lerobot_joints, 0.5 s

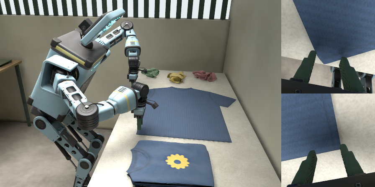R joints 99 51 -70 111 -102 98 -123, 485 -251 847, 1 0 -100, 1 -100 0, 44. L joints -20 134 33 137 91 -54 77, 364 248 842, 1 0 -100, 1 -100 0, 44. Torso joints 362. Base. Camera 652 -1358 1540, -13 90 -41, 99 15 0
{"right_j1.pos": 99.4, "right_j2.pos": 50.6, "right_j3.pos": -70.2, "right_j4.pos": 110.7, "right_j5.pos": -101.5, "right_j6.pos": 97.5, "right_j7.pos": -123.3, "right_grip.pos": 40, "left_j1.pos": -19.5, "left_j2.pos": 133.6, "left_j3.pos": 33.2, "left_j4.pos": 136.6, "left_j5.pos": 91.5, "left_j6.pos": -54.1, "left_j7.pos": 76.6, "left_grip.pos": 40, "t1.pos": 362.2, "forward.pos": 0.0, "left.pos": 0.0, "turn_left.pos": 0.0}

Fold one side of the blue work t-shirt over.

{"right_j1.pos": 97.7, "right_j2.pos": 50.6, "right_j3.pos": -71.1, "right_j4.pos": 111.1, "right_j5.pos": -103.2, "right_j6.pos": 95.9, "right_j7.pos": -123.0, "right_grip.pos": 40, "left_j1.pos": -22.4, "left_j2.pos": 134.7, "left_j3.pos": 32.5, "left_j4.pos": 136.2, "left_j5.pos": 87.9, "left_j6.pos": -52.3, "left_j7.pos": 79.1, "left_grip.pos": 40, "t1.pos": 362.1, "forward.pos": -0.1, "left.pos": 0.1, "turn_left.pos": 0.0}
